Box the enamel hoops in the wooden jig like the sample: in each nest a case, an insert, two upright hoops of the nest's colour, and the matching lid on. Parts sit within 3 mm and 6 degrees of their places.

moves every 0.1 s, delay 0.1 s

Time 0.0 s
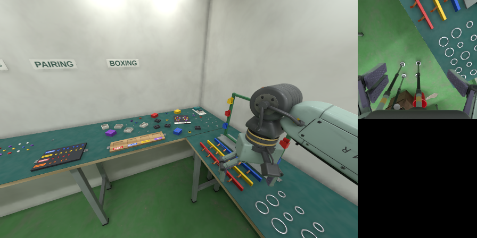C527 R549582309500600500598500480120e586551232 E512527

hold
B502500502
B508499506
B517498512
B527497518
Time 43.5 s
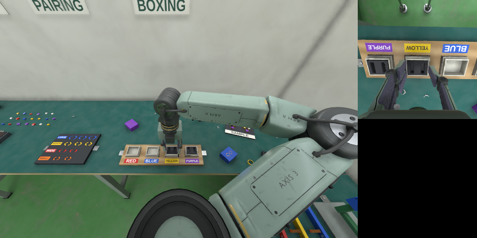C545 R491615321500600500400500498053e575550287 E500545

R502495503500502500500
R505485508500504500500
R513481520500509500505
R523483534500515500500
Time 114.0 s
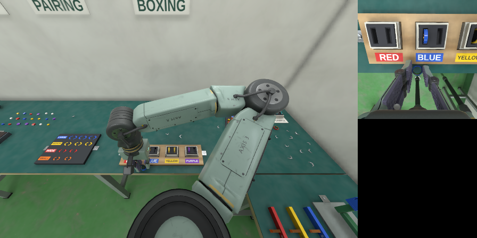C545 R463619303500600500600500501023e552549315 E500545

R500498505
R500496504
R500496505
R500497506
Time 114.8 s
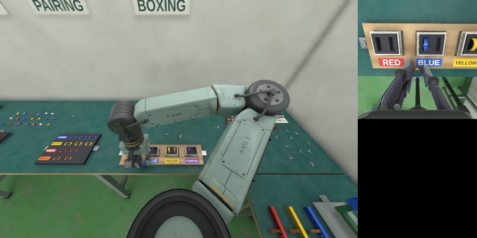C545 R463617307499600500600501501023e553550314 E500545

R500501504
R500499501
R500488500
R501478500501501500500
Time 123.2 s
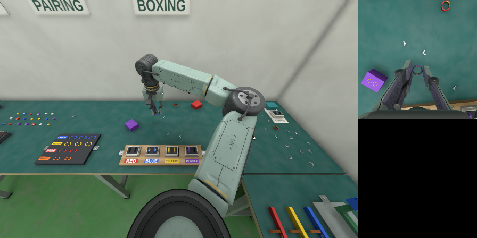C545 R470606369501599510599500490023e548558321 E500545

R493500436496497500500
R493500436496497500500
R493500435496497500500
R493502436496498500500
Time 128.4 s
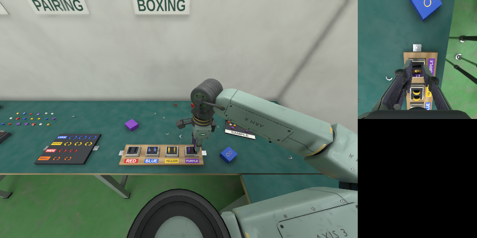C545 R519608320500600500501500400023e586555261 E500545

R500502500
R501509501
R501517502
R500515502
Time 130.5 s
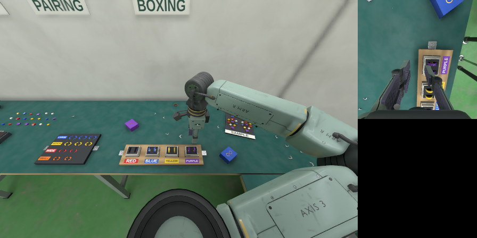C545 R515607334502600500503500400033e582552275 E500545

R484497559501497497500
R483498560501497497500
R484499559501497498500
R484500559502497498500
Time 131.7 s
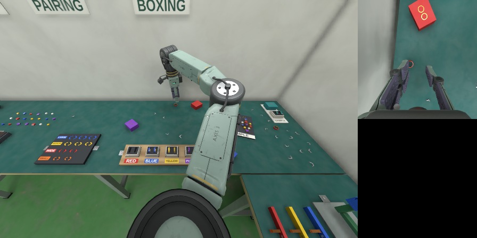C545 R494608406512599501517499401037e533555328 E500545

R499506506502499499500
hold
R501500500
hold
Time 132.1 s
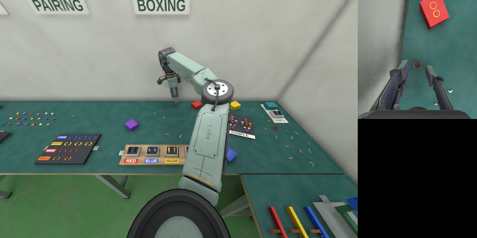C545 R493610410514599503518500402037e529557330 E500545

R500507500
R500518500
R500524500
R500522500
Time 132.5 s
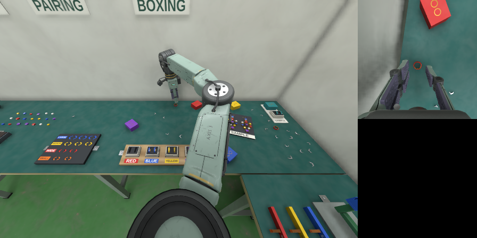C545 R493614410514599503518500402037e530559330 E500545

R500514500
R500509500
R500506500
R500504500
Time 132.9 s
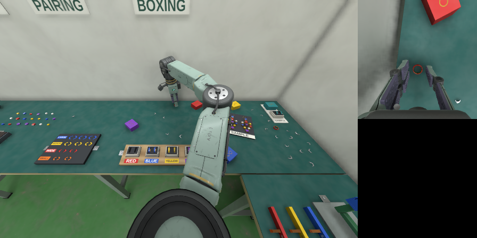C545 R493621410514599503518500402037e531562331 E500545

R500502500500500500484
R500501500
hold
hold
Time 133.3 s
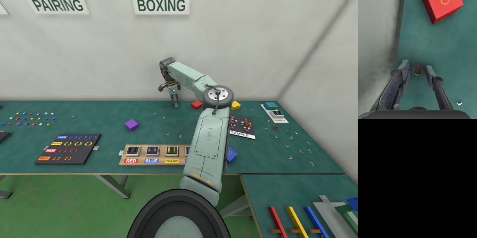C545 R494622410514599503518500402033e531562331 E500545

hold
hold
R500493500
R500481500
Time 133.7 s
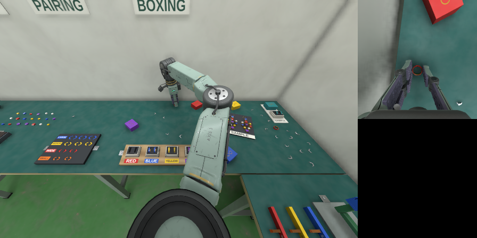C545 R494622410514599503518500402023e531562331 E500545

R499472496500498501500
R496471489500495501500
R493476475499489501500
R487483457499482501500
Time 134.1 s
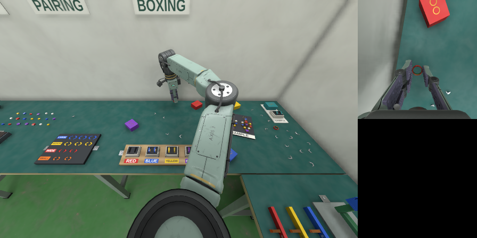C545 R492611407513599504523501403023e532558329 E500545

R485489445499479502500
R483493440499478502500
R483496440498478502500
R482497440497479502500
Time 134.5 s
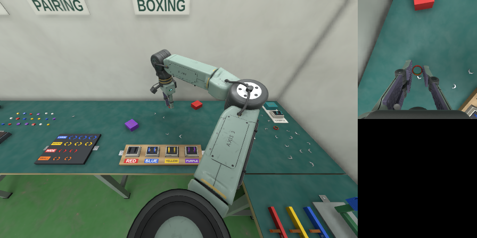C545 R486606384509599507552501414023e546552320 E500545

R483497440497480502500
R482498439497479502500
R483499441497479502500
R483500441497480502500
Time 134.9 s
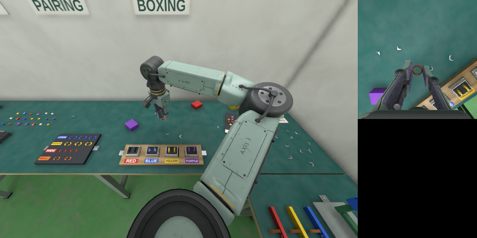C545 R479605358505600507575501434023e555551313 E500545

R483500440497480501500
R482501440497479501500
R482502440496479501500
R482503439496478501500
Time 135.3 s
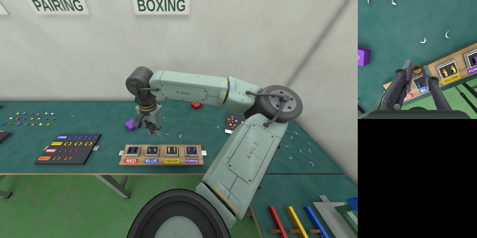C545 R472605333502600505591500459023e558551310 E500545

R482503440497477501500
R483505443497477501500
R487508454497481500500
R491511469497486500500
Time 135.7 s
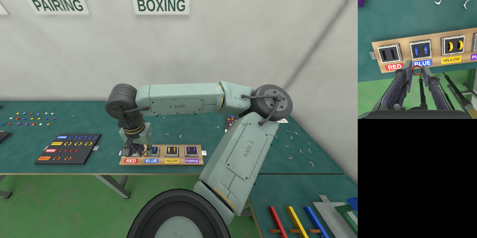C545 R465607309500600502600500490023e556552313 E500545

R494509485497492501500
R497505495
R499501499499499500500
hold
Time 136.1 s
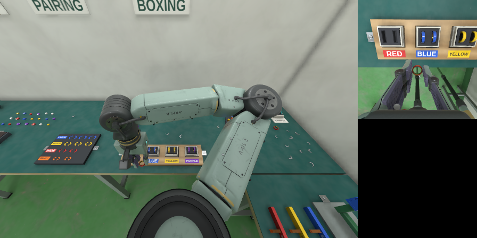C545 R463610303500600500600500500023e552554317 E500545

R500500500500500500500
R500506500
R500515499
R500519499
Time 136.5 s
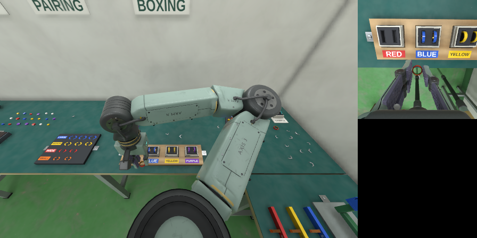C545 R463612303500600500600500501023e552554317 E500545

R500516499
R500512499
R500508500
R500506502
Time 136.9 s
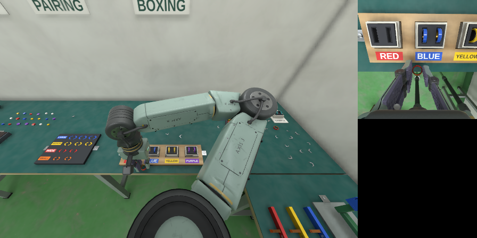C545 R463618302500600500600500501023e552557318 E500545

R500503504
R500500505
R500496504
R500495505
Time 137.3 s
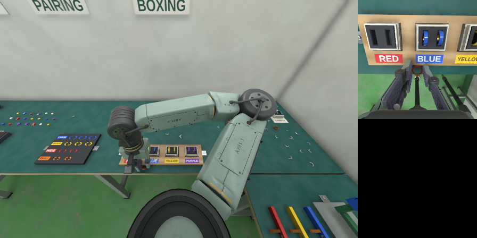C545 R463619304500600499600500501023e552558318 E500545

R500496506
R500498506
R500499506
R501500507
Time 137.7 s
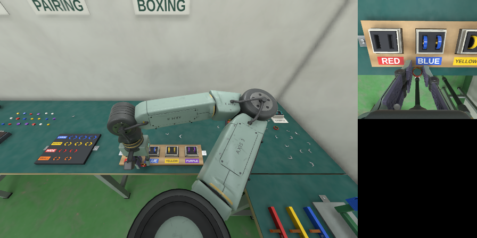C545 R463617306500600499600500501023e553558318 E500545

R501501507
R501502506
hold
R500494500
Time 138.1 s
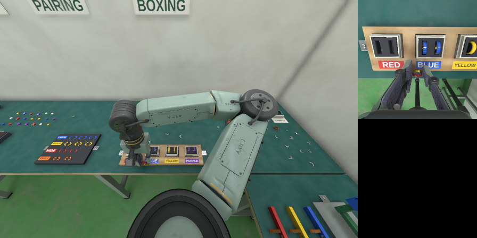C545 R463617308500600499600500501023e553558318 E500545

R500483500
R498476501500506500500
R495479504500516500500
R491484507500526500500
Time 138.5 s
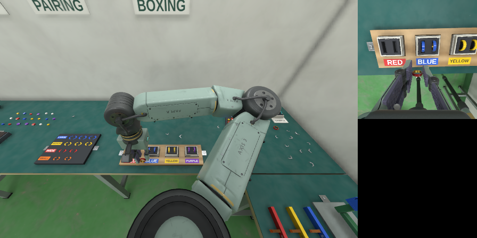C545 R463610308500600500600500494023e553555317 E500545

R488490508500532500500
R486494509500535500500e487485503
R486496511500536500500e486494507
R486497511500536500500e487502510
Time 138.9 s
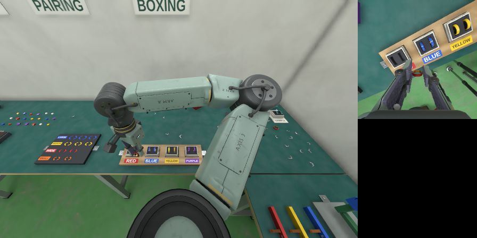C545 R457606312500600500586500449023e548547317 E500545

R486498510501536500500e485504511
R486499510501536500500e486499508
R485500510500537500500e486502509
R487501509500535500500e487500507
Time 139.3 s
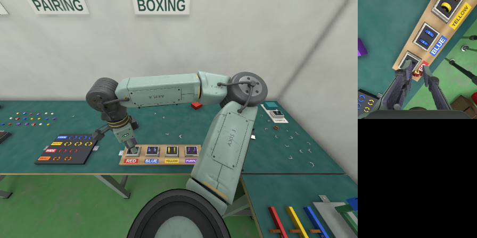C545 R451606316500600500548500412023e542547321 E500545

R488501509501534500500e488503508
R490503507501528500500e492507508
R494506504500518501500e495508505
R498507502500509500500e499504502
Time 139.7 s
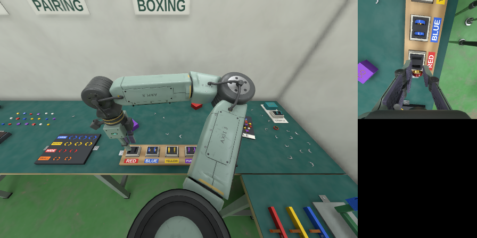C545 R447607320500600500506500400023e537549324 E500545

R500503501500504500500
hold
R500500500
hold
R500505500501499498500
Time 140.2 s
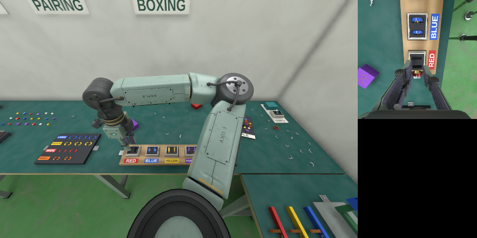C545 R446608320500600500500500400023e537550325 E500545

R500514501501498495500
R500516501500498494500
R500512501
R500506501
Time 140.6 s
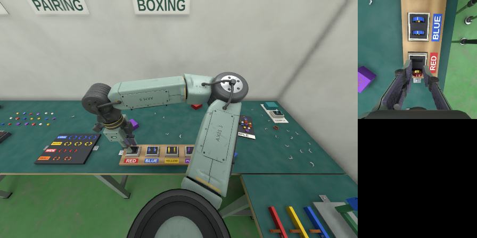C545 R446612320506600500502500400023e533550326 E500545

R500504500
R500503499
R500502499
R500501500
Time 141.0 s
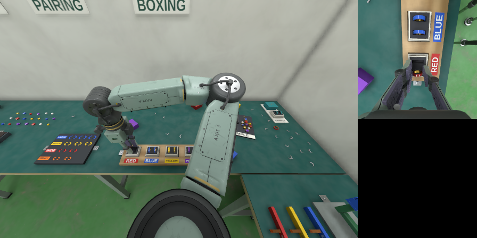C545 R446614320506600500503500400023e533551327 E500545

hold
hold
R500500500500500500509
hold
hold
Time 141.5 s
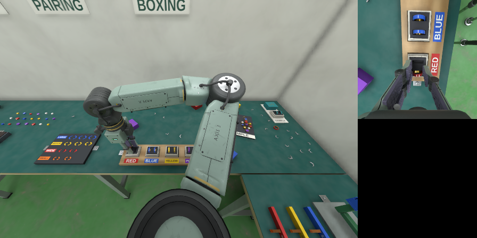C545 R446615320506600500503500400023e533551327 E500545

hold
R502494501
R507485501
R520482504500499499500
